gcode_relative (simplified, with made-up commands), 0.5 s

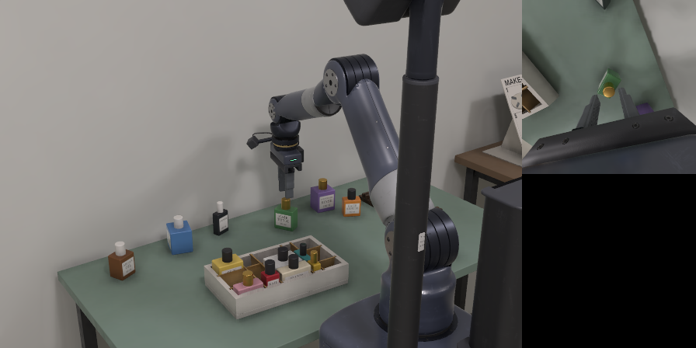R 624 -78 110, 0 -1 -100, 97 -25 0, 37. Base. Camera -799 908 899, 77 -49 -39, -55 -84 -2

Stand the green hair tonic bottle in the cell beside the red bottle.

G91 G1 X0.5 Y0.2 Z-10.5
